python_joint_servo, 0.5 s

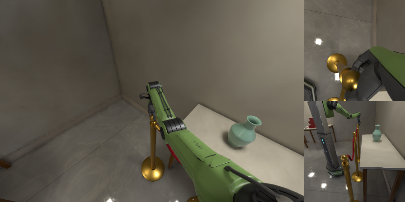R joints 53 2 46 -99 -2, 611 -176 944, -60 -2 -80, 80 -1 -60, 43, tips 15 16 124, 24 75 125, 6 74 125, -10 42 56. Torso joints 785. Base. Camera 130 -24 1547, 71 -21 -67, -28 -96 0
arm.servo_j([0.930, 0.030, 0.795, -1.725, -0.030])
arm.gripper.move(0.043)
arm.move_thumb(0.015, 0.016, 0.124)
arm.move_index(0.024, 0.075, 0.125)
arm.move_middle(0.006, 0.074, 0.125)
arm.move_ring(-0.010, 0.042, 0.056)
torso.move(0.785)
base.move(0.000, 0.000, 0.000)

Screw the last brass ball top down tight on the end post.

arm.servo_j([0.782, 0.071, 1.091, -1.877, 1.128])
arm.gripper.move(0.029)
arm.move_thumb(0.017, 0.033, 0.121)
arm.move_index(0.023, 0.065, 0.124)
arm.move_middle(0.007, 0.066, 0.123)
arm.move_ring(-0.010, 0.043, 0.056)
